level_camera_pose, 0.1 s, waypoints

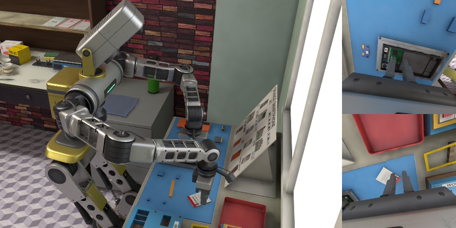R 135 939 956, 1 100 0, -27 0 -96, 18. L 105 967 1227, 0 100 0, -97 0 25, 18. Base. Camera 994, 1 53 85, 100 -2 0
R534735489501600500473500404018 L526742557500600500403500525018 B500500500

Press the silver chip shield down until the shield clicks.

R534735489500600500473500404018 L526746557500600500403500525019
